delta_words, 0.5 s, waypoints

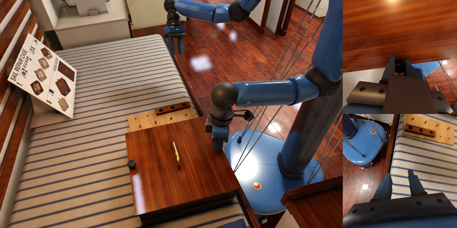R -13 604 1055, 6 85 -53, -82 -26 -51, 40. L 118 658 507, -1 100 0, 12 0 99, 25. Base. Camera 1484, -5 70 71, 100 7 0

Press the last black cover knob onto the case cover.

R left 2 down 1 near 1 tipaway 0 L right 1 down 4 tipright 1 close 9 B500500500
